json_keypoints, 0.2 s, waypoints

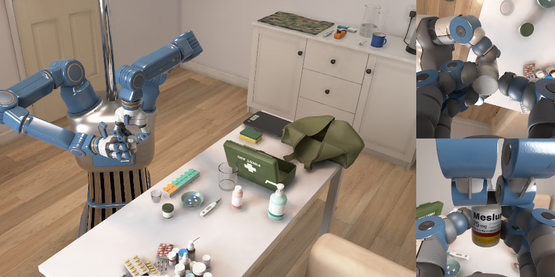R 506 85 281, 49 83 26, 87 -50 -2, 23, tips 0 -23 115, 15 23 117, -16 23 117. L 509 92 317, 1 -4 -100, 38 92 -4, 19, tips 0 24 108, 16 -17 109, -16 -19 110. Camera 1818 139 1108, -84 14 -52, 14 99 3
{"right": {"points": [447.7, -14.7, 250.7, 487.4, 96.4, 281.8, 525.1, 74.6, 281.0], "thumb": [0.0, -23.0, 114.7], "index": [14.9, 23.1, 117.3], "middle": [-15.7, 23.0, 116.8]}, "left": {"points": [508.4, 97.5, 436.5, 516.8, 110.4, 315.8, 501.8, 74.0, 317.3], "thumb": [0.0, 24.4, 108.0], "index": [15.6, -16.7, 109.5], "middle": [-15.5, -18.6, 109.6]}}

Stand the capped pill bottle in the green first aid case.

{"right": {"points": [447.8, -14.7, 250.8, 493.9, 92.7, 281.8, 518.8, 78.3, 281.3], "thumb": [0.0, -5.3, 104.1], "index": [15.3, 7.4, 109.3], "middle": [-15.3, 7.4, 109.0]}, "left": {"points": [508.5, 97.7, 436.2, 516.5, 109.9, 315.6, 502.1, 74.9, 317.1], "thumb": [0.0, 25.0, 107.7], "index": [15.6, -12.7, 110.5], "middle": [-15.6, -20.1, 109.5]}}
